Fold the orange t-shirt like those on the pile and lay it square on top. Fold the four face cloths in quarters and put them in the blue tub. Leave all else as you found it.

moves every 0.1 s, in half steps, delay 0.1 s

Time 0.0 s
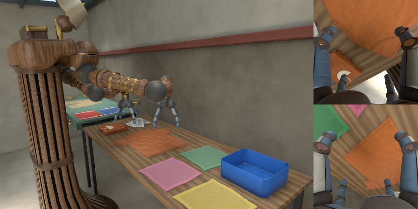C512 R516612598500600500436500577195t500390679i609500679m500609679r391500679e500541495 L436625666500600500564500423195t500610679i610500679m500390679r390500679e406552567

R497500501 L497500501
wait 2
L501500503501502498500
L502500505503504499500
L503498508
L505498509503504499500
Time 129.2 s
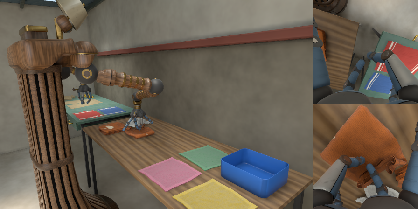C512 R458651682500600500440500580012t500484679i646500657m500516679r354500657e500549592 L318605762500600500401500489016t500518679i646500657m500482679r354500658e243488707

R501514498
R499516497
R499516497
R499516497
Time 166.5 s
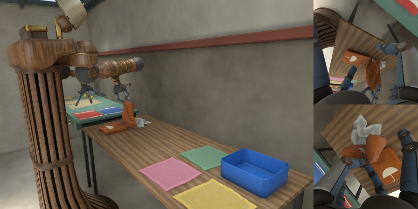C512 R422599733526594520428533439000t500489677i616500677m500507674r384500677e465513637 L331605766534593485470526592090t500555679i646500657m500445679r354500658e238504707

R495500493501500498500 L499500497
R498500495
hold
hold
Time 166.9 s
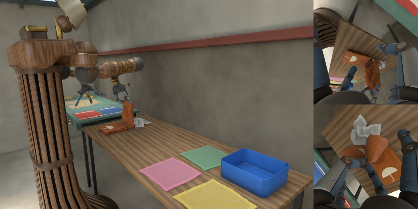C512 R421599732527594520429534438000t500489677i616500677m500507674r384500677e465513637 L331605766534593485470526592090t500555679i646500657m500445679r354500658e238505707

hold
hold
hold
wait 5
R493500492503500499500
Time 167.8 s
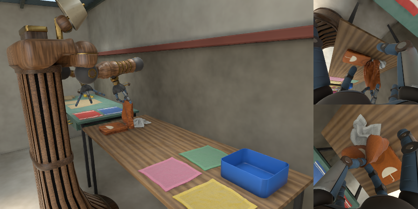C512 R421599732527594520429534438000t500489677i616500677m500507674r384500677e465513637 L331605766534593485470526592090t500555679i646500657m500445679r354500658e238505707

R486500487
R482500482502500496500
R480500481502502496500
R477502480504502497500
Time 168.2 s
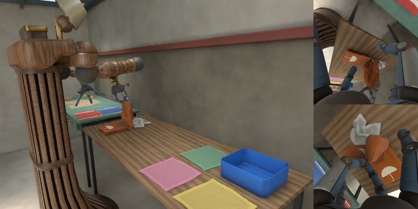C512 R419599730528594522429535439000t500489677i616500677m500507674r384500677e465512637 L331605766534593485470526592090t500555679i646500657m500445679r354500658e238505707

R475502479504500497500
R472502475502500496500
R472502475503502495500e488492507
R469504476504502495500e488492507
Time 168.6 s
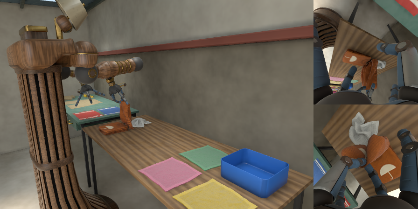C512 R413599726530592523430538440000t500489677i616500677m500507674r384500677e464512638 L331605766534593484470526592090t500555679i646500657m500445679r354500658e238505707

R468506473504500495500e487498509
R468506473503500495500e488496507
R467506473503500495500
R465508472504502495500
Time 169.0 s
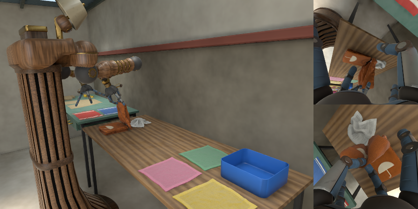C512 R407600722534590526431543442000t500489677i616500677m500507674r384500677e461511640 L331605766534593485470526592090t500555679i646500657m500445679r354500658e238504707

R465512472504502495500
R464518469503500495500
R462520468503500495500
R464522469504502495500e475508515
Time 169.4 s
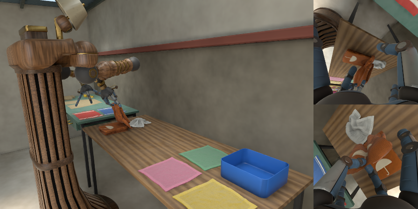C512 R399603716537588528432547444000t500489677i616500677m500507674r384500677e457512642 L331605766534593485470526592090t500555679i646500657m500445679r354500658e238505707

R465526472504502495500e472510515
R465528472504500495500e470514516
R465528472504500495500
R468530473504500495500
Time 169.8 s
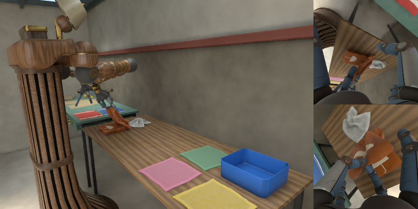C512 R392609710541586531433551446000t500489677i616500677m500507674r384500677e452515645 L331605766534593484470526592090t500555679i646500657m500445679r354500658e238505707

R470532474504500495500
R470534474504502495500
R472536475505502494500
R471538477505500494500
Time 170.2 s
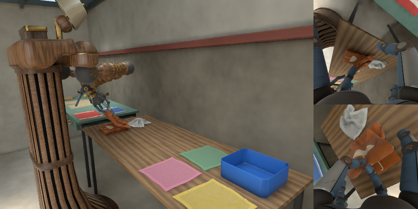C512 R385615705544583534435555448000t500489677i616500677m500507674r384500677e446520648 L331605766534593485470526592090t500555679i646500657m500445679r354500658e238505707

R475540479504500495500e463524513
R478540481504502495500e465520512
R478540481504500495500
R482540482504500495500
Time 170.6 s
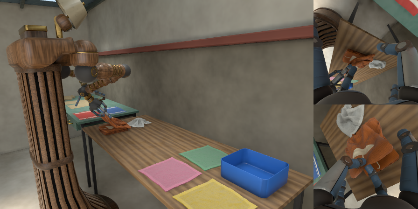C512 R380624701548580536437560451000t500489677i616500677m500507674r384500677e438525651 L331604766534593485470526592090t500555679i646500657m500445679r354500658e238504707

R483534485504500495500
R485538486504500495500
R485538486504500495500
R490536488503500495500
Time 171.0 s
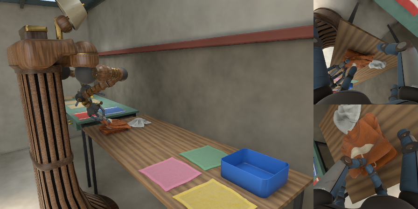C512 R376632698550577539439564453000t500489677i616500677m500507674r384500677e432531653 L331605766534593485470526592090t500555679i646500657m500445679r354500658e238505707

R489534490502500496500
R492532494504500497500
R493532492504500497500e477518502
R495528493504498497500
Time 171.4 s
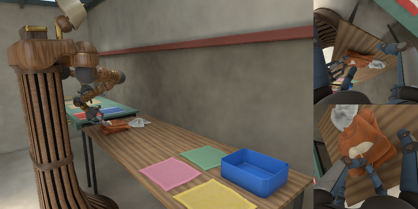C512 R374639697553575540441566455000t500489677i616500677m500507674r384500677e427537653 L331605766534593485470526592090t500555679i646500657m500445679r354500658e238505707

R496524494504498497500
R498524495502500496500
R498520495
R499510497503500499500
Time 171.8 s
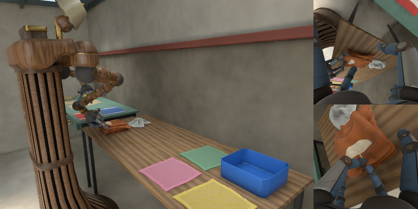C512 R373645696555573542443569456000t500489677i616500677m500507674r384500677e423541653 L331605766534593485470526592090t500555679i646500657m500445679r354500658e238504707

hold
R499500497
hold
hold
hold
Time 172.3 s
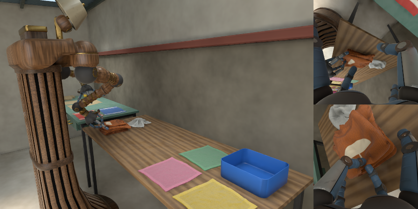C512 R373646696555572542443569456000t500489677i616500677m500507674r384500677e422542653 L331605766534593485470526592090t500555679i646500657m500445679r354500658e238504707

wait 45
R499502497
R499504497
R497506496
R498506495
R498504495t500512493i508500496m500487492r492500497
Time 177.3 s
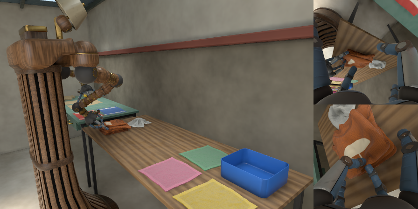C512 R373647696555572542443569456000t500489677i616500677m500507674r384500677e422542653 L331605766534593485470526592090t500555679i646500657m500445679r354500658e238504707

R497500496t500501498i517500491m500500499r480500489
R497500496t500493501i521500487m500511504r477500486
R498500495t500494502i523500484m500511505r481500487
R498500495t500490502i514500489m500516505r486500489
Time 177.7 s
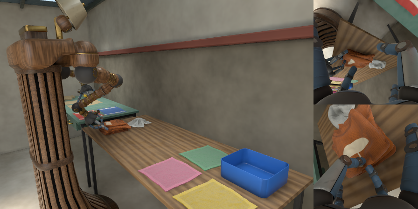C512 R372647695555572542443569456007t500485677i633500668m500512676r365500666e422543653 L331605766534593485470526592090t500555679i646500657m500445679r354500658e238504707

R497498496t500495501i510500492m500507502
R495498496t500494500m500507500
Rt500499500m500501500
R498500495t500495500m500505500
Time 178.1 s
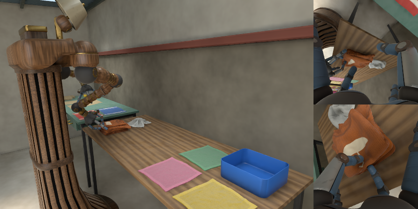C512 R372647695555572542443569456026t500477679i646500657m500523679r355500658e421543653 L331605766534593485470526592090t500555679i646500657m500445679r354500658e238504707

R498500495t500498500m500502500
Rt500494500m500506500
R495498496t500504500m500496500
R491490491t500510500m500490500
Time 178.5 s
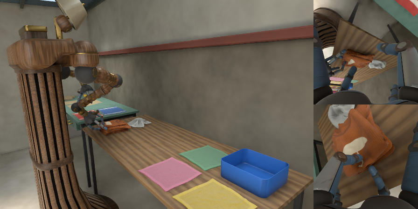C512 R371647694555572542443569456034t500473679i646500657m500527679r355500658e421543653 L331605766534593485470526592090t500555679i646500657m500445679r354500658e238504707

R486482487t500504499m500497499
R486476484t500508496i497500502m500487494r503500503
R486472484t500502499i499500500m500496498r499500500e493480505
R490470488499502502500t500507498i498500502m500490497r504500503
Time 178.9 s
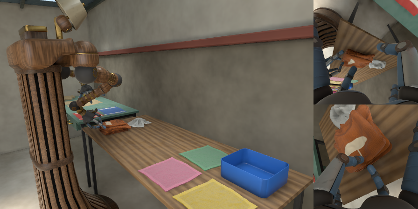C512 R369642692555572543443569456016t500482677i644500659m500517676r355500659e421541653 L331605766534593484470526592090t500555679i646500657m500445679r354500658e238504707

R496468494497504505500t500496502i502500498m500506503r499500499
R506468496497508510500r498500498
R516468494498510513500t500493502r497500497
R527466495497510514500t500495501m500506501r495500496
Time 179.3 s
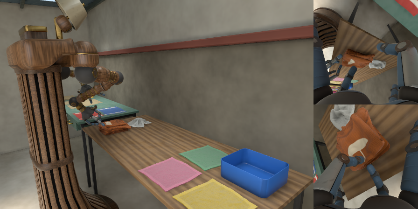C512 R369635691552576539437565458019t500480678i642500661m500519678r358500661e423537654 L331605766534593484470526592090t500555679i646500657m500445679r354500658e238505707

R537464493497510514500i503500497r495500496
R545464491497512516500t500495500i503500497m500506500r495500496
R551466491497512516500t500498500i503500497m500503500e578472476
R555466491497512516500t500495500i503500497m500506500
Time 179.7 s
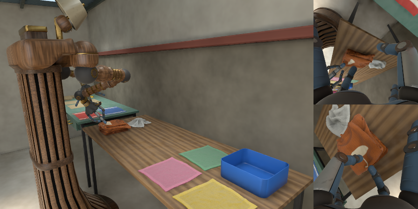C512 R377628689546582534427556462030t500475679i640500663m500524678r354500657e438533650 L331605766534593484470526592090t500555679i646500657m500445679r354500658e238505707

R557468492498512517500t500497500i503500497m500503500
R557472492496512518500t500494500i503500497m500506500
R554474495496512518500t500497500i504500496m500503500
R548478497496514518500t500494500m500507500
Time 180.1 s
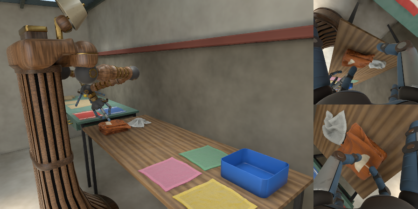C512 R389621688537589528417545467040t500470679i637500665m500529678r355500659e456529643 L331605766534593484470526592090t500555679i646500657m500445679r354500658e238505707

R543480499497514516500t500498500i506500495m500503500
R540482500495516515500t500494500m500507500
R540484500493516514500t500497500m500503500
R539486501494514513500t500493500i505500495m500507500e540494468
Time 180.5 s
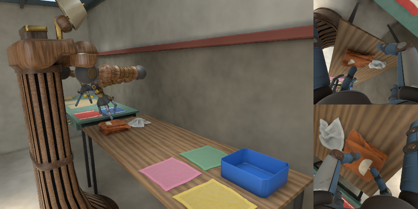C512 R398617688528594521409533476050t500465679i639500664m500535678r355500659e470528634 L331605766534593485470526592090t500555679i646500657m500445679r354500658e238505707

R537486502494514513500t500497500i505500496m500503500
R535486501496514513500t500494500m500507500
R533490501496514513500t500497500i503500497m500503500
R531492504494512513500t500493500i505500496m500507500
